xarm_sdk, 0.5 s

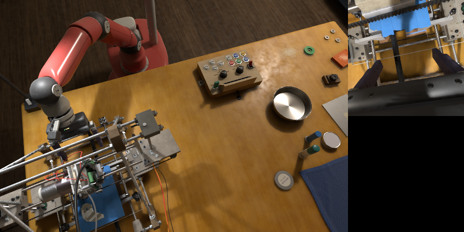R 649 -260 110, 53 5 -84, 9 -100 0, 108. Camera 928 -44 833, -38 13 -91, 31 95 1
arm.set_servo_cartesian([648.7, -260.4, 109.9, 179.9, -32.4, 5.2])
arm.set_gripper_position(836)

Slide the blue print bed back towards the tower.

arm.set_servo_cartesian([684.5, -257.6, 109.6, 179.9, -32.8, 5.0])
arm.set_gripper_position(835)
